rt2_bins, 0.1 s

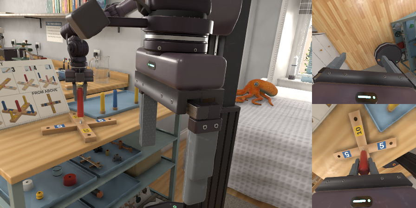R 393 -279 142, 0 0 -100, -100 3 0, 26. L 375 520 284, 0 1 -100, 0 -100 -1, 110. Base. Camera 487 731 419, -39 -87 -29, -92 39 6

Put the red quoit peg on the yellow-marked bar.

0 128 128 127 128 128 128 254 128 128 128 128 128 128 0 128 128 128
